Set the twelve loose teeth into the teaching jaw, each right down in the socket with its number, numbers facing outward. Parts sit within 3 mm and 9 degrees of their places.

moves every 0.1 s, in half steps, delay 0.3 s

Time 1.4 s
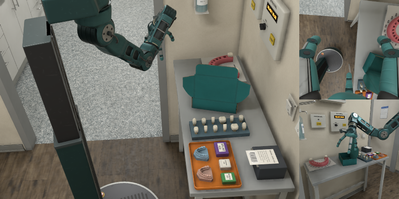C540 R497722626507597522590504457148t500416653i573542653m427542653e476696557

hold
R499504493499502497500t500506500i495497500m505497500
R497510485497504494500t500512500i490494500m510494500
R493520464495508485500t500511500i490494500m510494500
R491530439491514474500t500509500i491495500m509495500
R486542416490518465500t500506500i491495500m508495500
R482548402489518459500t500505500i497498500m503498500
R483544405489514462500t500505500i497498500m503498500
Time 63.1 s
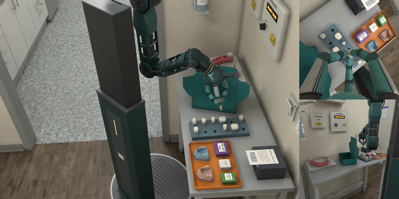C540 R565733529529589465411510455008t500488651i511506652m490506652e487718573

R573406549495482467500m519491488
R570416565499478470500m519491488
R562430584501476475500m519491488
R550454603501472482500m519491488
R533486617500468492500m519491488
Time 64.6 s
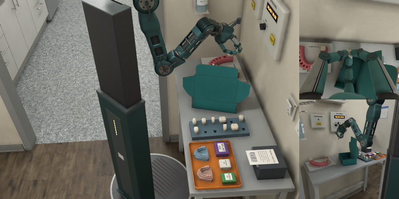C540 R589718599559581498471518406008t500488651i511506652m490506652e500717577

R465570600482456518500m519491488
R465570602481456515500m519491488
R463570600481456513500m519491488
R465566594484456512500m519491488
R469556582487462509500m519491488
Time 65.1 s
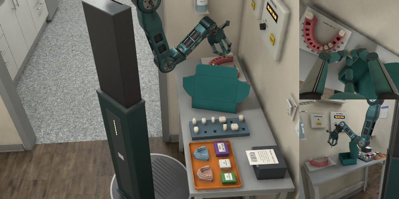C540 R580736627545589503508499400008t500488651i511506652m490506652e504716583

R473544567488468507500m519491488
R479532548493476504500m519491488
R485522529495484503500m519492488
R491512516i480488487m519492488
Rt501512494m519492488
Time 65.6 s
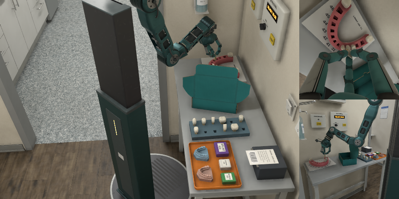C540 R571751648537593503542486410008t500488651i511506652m490506652e508713592

Rt501512494m520492488
Rt501512494m520492488
Rt501512494m520492488
R500504500t501512494m520492488
R500510500t501512494m520492488
R501518498t501512494m520492488
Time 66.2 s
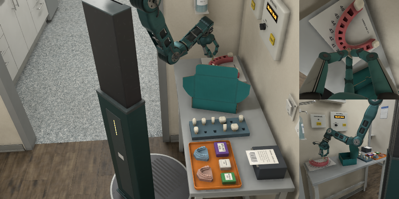C540 R570754651536593503546485413008t500488651i511506652m490506652e508713593

R501524498t501512494m520492488
R500528500502500501500t501512494m520492488
R500528500t501512494m520492488
R502524501t501512494m520492488
R502518501t501512494m520492488
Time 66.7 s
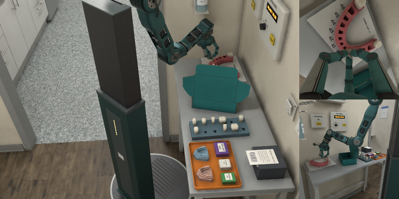C540 R570758651536593503546485412008t500488651i511506652m490506652e508713592

R500514500t501512494m520492488
R500514500t501512494m520492488
R500514500t501512494m520492488
R500518500t501512494m520492488
R500522500t501512494m520492488
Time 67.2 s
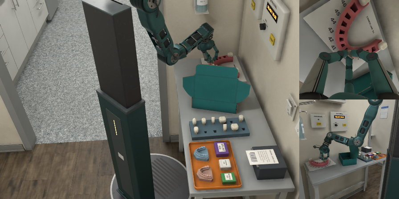C540 R570763651535593504546486412008t500488651i511506652m490506652e507713592

R500524500t501512494m520492488
R501524498t501512494m520492488
R501524498t501512494m520492488
R501522498t501512494m520492488
R500518500t501512494m520492488
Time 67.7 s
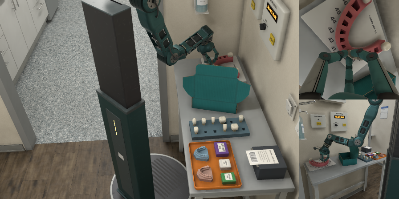C540 R570767651536593504546486412008t500488651i511506652m490506652e507713592

Rt501512494m520493488
Rt501512494i481488487m520493488
Rt501512494m520493488
Rt501512494m520493488
Rt501512494m520493488
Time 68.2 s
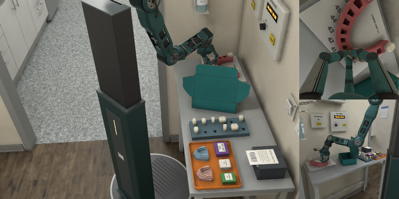C540 R570769651536593504546486412008t500488651i511506652m490506652e507713592

R501508498t501512494m520493488
R501502498t501512494m520493488
R500500500t500506497i490494494m510496495
Rt500501500i499500500m501500500
Rt500499500i501500500m499500500
Rt500498500i501501500m499501500
Ri501501499m499501499
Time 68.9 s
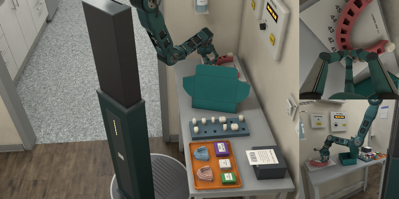C540 R570769651535593504546486412009t500488651i512507652m489506652e507714591

hold
Rt500499500
hold
R501494498
R500486500t500500499
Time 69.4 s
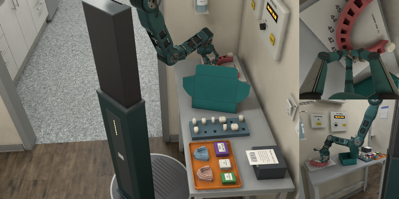C540 R570769651535593504546486412013t500485652i514508651m488507651e507713591

R500478500t500500499m498501501
R500468500t500501500
R501460496501504502500t500498501i502501501m497502501
R502456488503508503500t500497501
R502450471506516506500t500496501i502501501m498501500
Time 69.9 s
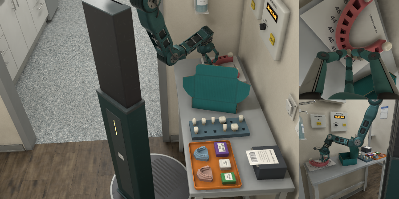C540 R570765651535593504546486412014t500485651i514508651m486508652e507713591

R502442453510524509500i502501501m498501500
R502430432515534511500
R500420416521544513500
R499416406523548513500
R501416402526550512500
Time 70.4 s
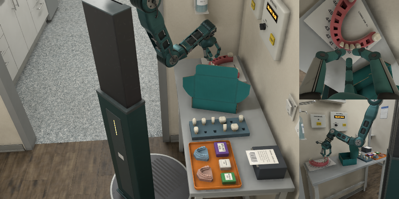C540 R570750642530595506531496405021t500481652i516509653m483510652e506715587

R501418402526550510500
R501420402528550511500
R501422400531550509500
R502424398533550510500
R503426394535550509500
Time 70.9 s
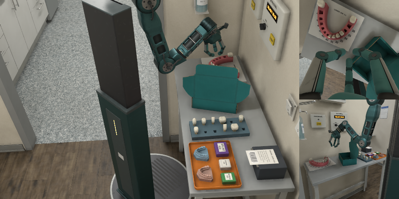C540 R570728617525595518486521403022t500481652i517510653m483510653e502716578

R502430392536548507500
R500434389532546506500
R499438387530544503500
R498444382527544502500
R496454377523544501500
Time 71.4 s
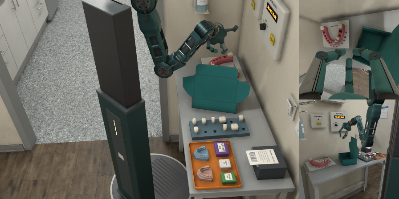C540 R570709590531589535447546429022t500481652i517510653m483510653e502716569

R490474376516546501500
R484502374508548502500
R480540387500544508500
R479578410493538517500
R480608435489530524500
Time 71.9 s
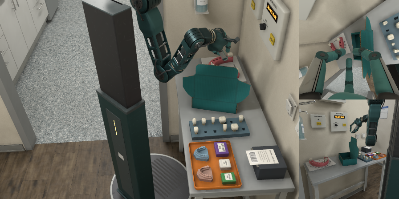C540 R568700558545582535425556465022t500481652i517510653m483510653e501715559

R483624453484520526500
R483628468479512527500
R482630476475504528500
R482628482470496529500
R483620487467490526500
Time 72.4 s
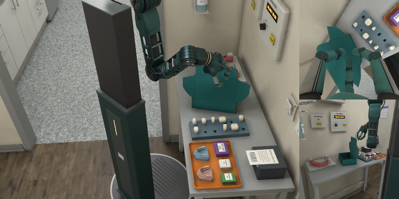C540 R563727541534593516409537480022t500481652i517510653m483510653e491718568

R484604491468486522500
R485584495471484518500
R489560496478486512500
R492538498485490508500
R496520499493496504500
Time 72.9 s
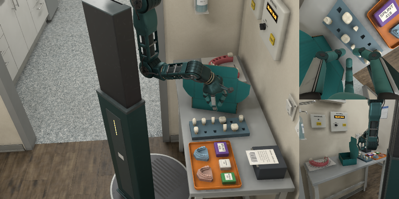C540 R558757537512599492407509465022t500481652i517510653m483510653e484718575

hold
R500500500500500500500
hold
hold
R500508500
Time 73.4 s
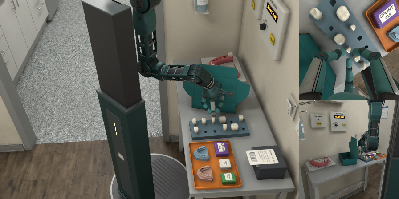C540 R557762536509599485408503461022t500481652i517510653m483510653e483718576

R498518501
R498526501
R500532500
R500534500
R500530500
R500522500
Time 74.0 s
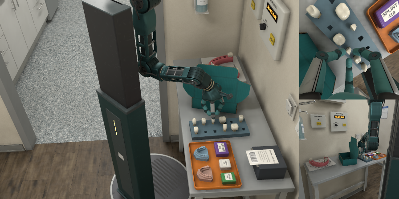C540 R556767536509599486408503461022t500481652i517510653m483510653e482718576

R500514500
R500508500
hold
hold
Rt500502500i497498500m503499500
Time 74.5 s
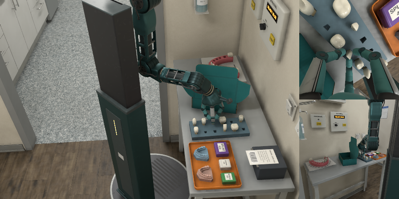C540 R556772536509599486408503461022t500481652i517510653m483510653e482718577

Rt500505500i495497500m504497500
hold
Rt500505500i495497499m505497500
Rt500505500i495497499m505497500
Rt500503498i494497497m505497497
Rt500509495i487492492m513493492
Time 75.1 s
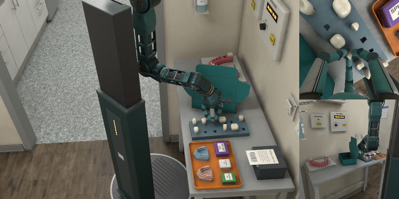C540 R556772536509599486408503461013t500485653i512507653m487508653e482718577

Rt500514491i480489486m519489486
R500498500t500515491i480488486m520489486
R500494500t500514492m519489487
R499490502i481489487
R499482502
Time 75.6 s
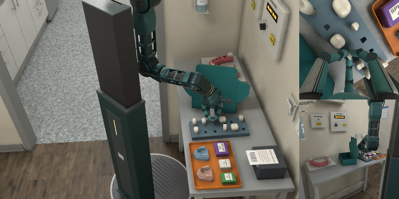C540 R556772536509599486408503461009t500487651i511506652m488507652e482718577

R500478500
R500476500
R500478500
R500484500
R500492500
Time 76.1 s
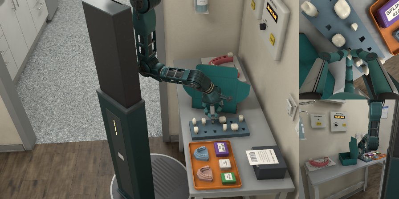C540 R556768537509599486408503461009t500488651i511506652m488507652e482718577

hold
hold
hold
R500492500
R500484500
R500476500
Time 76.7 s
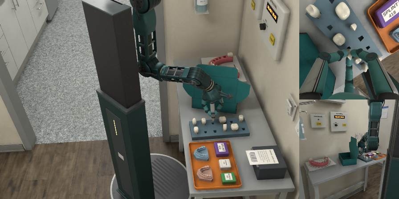C540 R556766537509599486408503461009t500488651i511506652m488507652e482718576

R500468500501502498500
R502458499504504495500
R506450500509508492500
R511434499517516484500
R515416500526522477500
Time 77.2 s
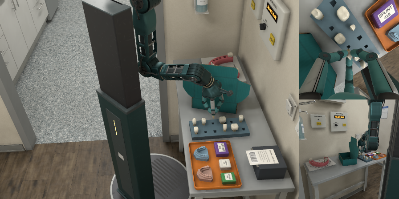C540 R557758537511598486408505462009t500488651i511506652m488507652e483718576

R516396501533526468500
R520382504536524463500
R520374508535518461500
R521372513533512462500
R521372521530504463500
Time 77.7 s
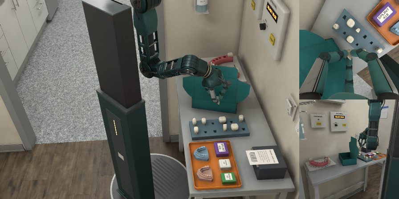C540 R561734537533594506407533485009t500488651i511506652m488507652e486718573

R521376534529494465500
R524392558526482470500
R527416583521470479500
R526458608511460491500
R523498624499456502500
